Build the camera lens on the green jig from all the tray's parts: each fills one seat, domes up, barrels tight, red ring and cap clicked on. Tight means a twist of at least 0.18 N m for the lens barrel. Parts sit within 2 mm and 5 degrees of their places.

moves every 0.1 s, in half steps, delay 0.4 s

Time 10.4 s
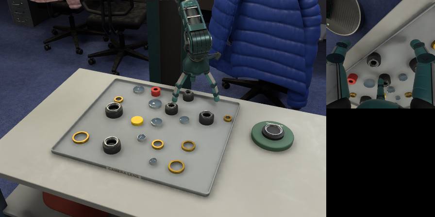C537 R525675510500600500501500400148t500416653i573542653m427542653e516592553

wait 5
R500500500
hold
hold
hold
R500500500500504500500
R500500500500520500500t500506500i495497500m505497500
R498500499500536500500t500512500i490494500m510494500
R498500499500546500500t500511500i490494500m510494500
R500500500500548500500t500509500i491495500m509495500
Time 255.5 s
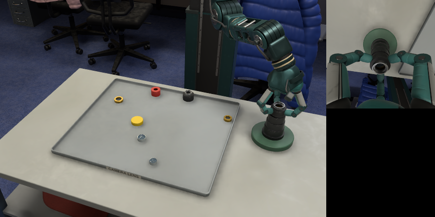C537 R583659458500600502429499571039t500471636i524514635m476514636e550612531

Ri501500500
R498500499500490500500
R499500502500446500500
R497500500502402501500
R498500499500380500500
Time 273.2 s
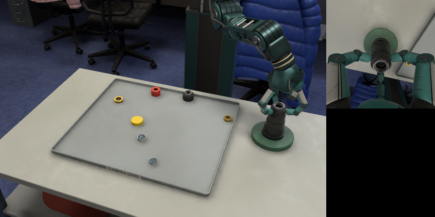C537 R583659459500600500416500554047t500469637i528516637m472516637e550611529

R502498501501450498500t500502499i497498499m504498499
R500498500500540500500t500496501i495497499m501500499
R497500500500598500500t500499500i494497497m507496497
R499500504500620500500t500505498i490494494m512493493
R501500506500626500500t500510495i487492491m516491490
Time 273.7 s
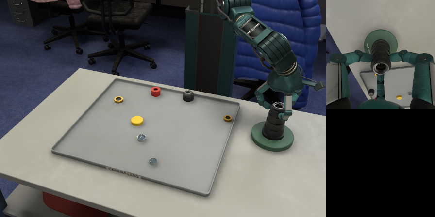C537 R583659458500600500414500450044t500471637i527515637m473516637e553594512

R502498504500626500500m514492491
R502498504500626500500t500508496
R503498505499626502500
R505498504497600500500
R504498501496552499500m512493493
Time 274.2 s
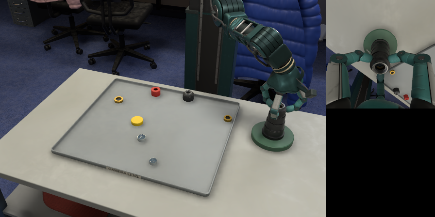C537 R583659458499600501401499510039t500471636i523513636m476514636e550607524

R503498500
Rm510494495
hold
Rt500504498i492495496m506497497
R501498498500504500500t500499500i499500500m501500500
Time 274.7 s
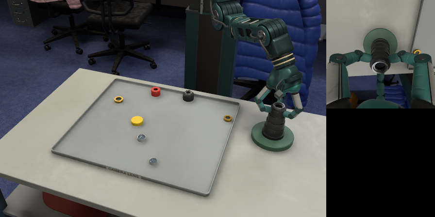C537 R583659459500600501444500583039t500471637i524514636m478513635e551614534

Ri501500500m499500500
Rt500499500i501501500m499501500
Rt500498500i501501500m498501500
R501500498t500497501i502501500m498501500
Rt500496503i504502504m495503504
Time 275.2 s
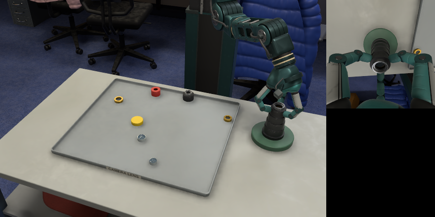C537 R583659459501600500445500584041t500469637i525514636m477513635e552614534

Ri505503504
Rt500499502i503502503
hold
R496484502t500507496i495497496m504498497
R492458501t500507496
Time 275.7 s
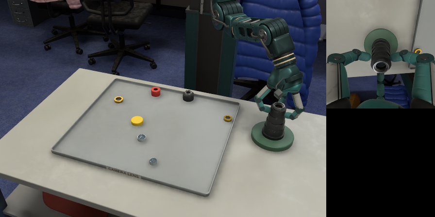C537 R583658458500600500446500584049t500465639i529517639m473516637e552614534

R470442499500504500500t500504497
R436442501500510500500i497498499m504498499
R406458500502516501500i496497500m504498500
R390476501502518501500
R386494500502520501500t500502500
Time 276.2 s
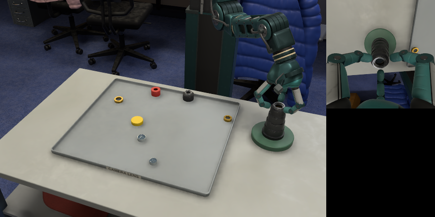C537 R582653459500600500446500584043t500471637i527515637m474515637e552613534

R386504500500520500500i499499499m501499499
R389512499500520500500t500506498i495497497m506497497
R389514499500520500500t500501500i499499500m501499500
R389520499500520503500t500504499i494497498m505497498
R389524499500520503500t500500501i502501502m497502502
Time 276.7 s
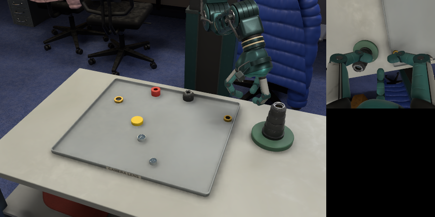C537 R559645458500600500458500591037t500471636i522513636m478513636e543615534

R390528501502520501500t500500501
R390530501500520500500
R392532499499520502500
R393534500499520502500
R394538499499518502500
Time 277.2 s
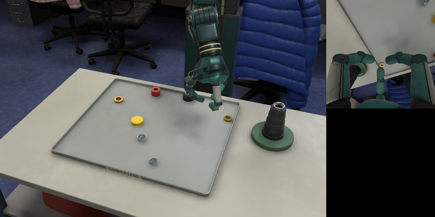C537 R528651458500600500476500597029t500476636i519511635m481511635e532616536

R394542499499516502500
R399546500499516502500
R403552501500516500500
R424552499499512502500
R452546500499506502500
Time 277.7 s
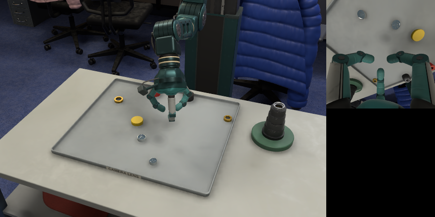C537 R499660458501600500494500600033t500475637i521512637m478513637e522615536

R477536500
R493522499499502502500
R500514500
hold
R500504500
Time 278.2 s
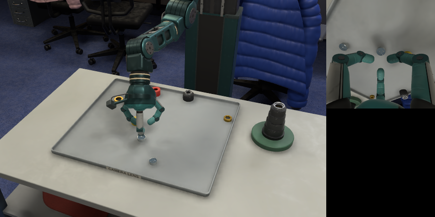C537 R480673458501600500504500600033t500475637i521512637m478513637e512611533

hold
hold
hold
R501520498
R501538498
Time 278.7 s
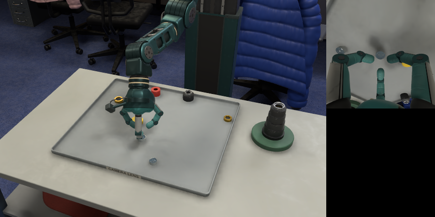C537 R479675458500600500504500600033t500475637i521512637m478513637e512610533

R501546498
R500540497
R500524500
hold
hold
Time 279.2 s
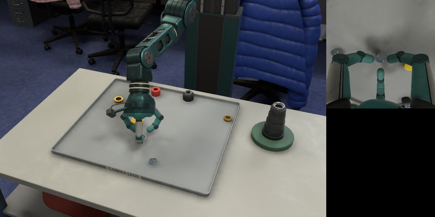C537 R480679457500600500504500600033t500475637i521512637m478513637e511609532

R500500500t500504500i497498500m503499500
Rt500506500i495497500m504497500
hold
Rt500504500i495497500m505497500
Rt500499500i499500500m501500500
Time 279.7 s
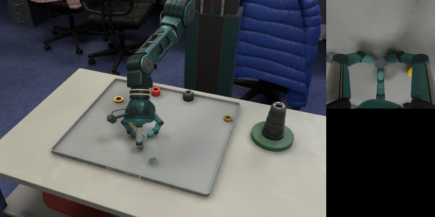C537 R480685457500600500504500600033t500475637i521512637m478513637e511608531

Rt500500499i497498498m503498498
Rt500501498i496498497m503498497
Rt500503498m504497497
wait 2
R510472500500498500500
R523442500500496500500
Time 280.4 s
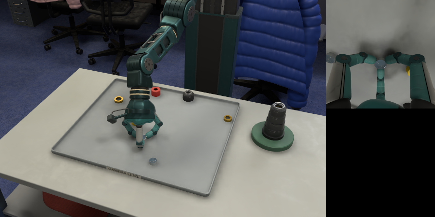C537 R480685457500600500504500600023t500480636i517510637m482510636e511608530

R547424501500490500500i496497498
R570422501500486500500
R587428499503482500500
R595436498503480500500
R600444499501478498500
